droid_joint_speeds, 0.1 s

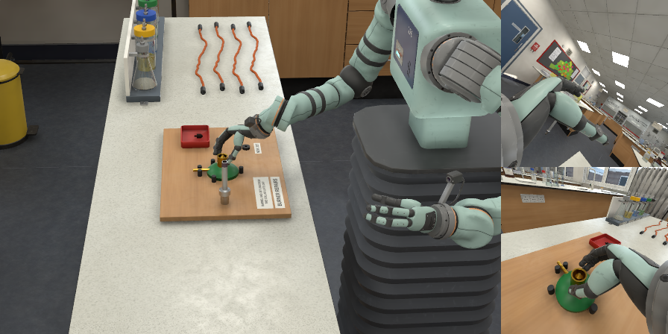R joints 12 23 -37 101 7 -90 146, 466 -192 67, 50 27 -82, 47 -88 0, 39, tips 13 13 105, 20 65 105, 6 65 105. L joints -56 33 27 129 46 28 68, 233 485 347, 92 -37 11, -32 -90 -30, 81, tips 13 10 103, 18 -89 104, 3 -89 105. Torso joints 380. Base. Camera 556 1698 1145, -7 -86 -51, -100 8 1

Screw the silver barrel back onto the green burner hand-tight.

[0.05, 0.08, 0.11, 0.30, 0.36, -0.21, -0.37, 0.51, 0.000, 0.000, 0.000, 0.000, 0.000, 0.000, 0.000, 0.000, 0.000, 0.00, 0.00, 0.00, 0.00, 0.00, 0.00, 0.00, 0.00, 0.000, 0.000, 0.000, 0.000, 0.000, 0.000, 0.000, 0.000, 0.000, 0.000, 0.000, 0.000, 0.00]
